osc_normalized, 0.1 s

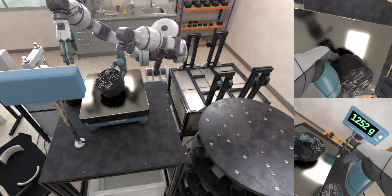R 684 -635 988, 0 0 -100, 100 0 0, 119, tips 21 -14 152, 30 130 154, 6 130 155. L 785 -441 881, 69 -67 -29, 15 -26 96, 74, tips 26 -13 154, 33 -109 156, 9 -106 157. Camera 1520 -328 1430, -70 8 -71, 13 99 -1

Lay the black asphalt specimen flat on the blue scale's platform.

[0.000, 0.000, 0.000, 0.000, 0.000, 0.000, -1.00, 0.000, 0.000, 0.000, 0.000, 0.000, 0.000, 0.000, 0.000, 0.000, -0.012, 0.010, 0.003, -0.009, 0.024, 0.007, -0.28, -0.007, 0.017, 0.000, 0.000, -0.016, 0.000, 0.000, -0.024, -0.007]
